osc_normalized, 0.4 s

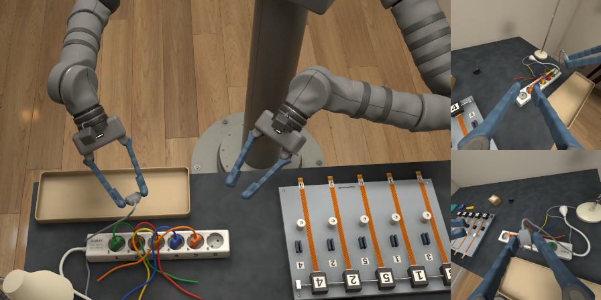R 711 54 190, 28 71 -64, 86 -48 -16, 34. L 573 232 200, 84 -13 -53, -15 -99 0, 26. Camera 1077 498 1248, -45 -28 -85, -55 83 3

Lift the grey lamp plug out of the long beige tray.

[-0.136, 0.359, -0.052, 0.352, -0.208, 0.160, 0.61, 0.000, 0.000, 0.000, 0.000, 0.000, 0.000, 0.58]
